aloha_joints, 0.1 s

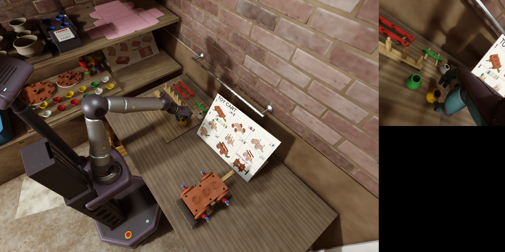R joints -21 19 -18 103 -10 23 25, 582 44 882, 0 0 -100, 98 -17 0, 44, tips 15 17 124, 24 77 125, 6 76 125, -10 40 66, -21 39 59. Torso joints 524. Base. Camera 169 -610 1865, 34 48 -81, 81 -58 -1
[-0.370, 0.333, -0.306, 1.796, -0.181, 0.408, 0.431, 0.46, 0.015, 0.017, 0.124, 0.024, 0.077, 0.125, 0.006, 0.076, 0.125, -0.010, 0.040, 0.066, -0.021, 0.039, 0.059, 0.524, 0.000, 0.000, 0.000]

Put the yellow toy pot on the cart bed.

[-0.364, 0.351, -0.302, 1.805, -0.177, 0.382, 0.428, 0.47, 0.015, 0.017, 0.125, 0.024, 0.078, 0.125, 0.006, 0.076, 0.125, -0.010, 0.040, 0.066, -0.021, 0.039, 0.059, 0.524, 0.000, 0.000, 0.000]
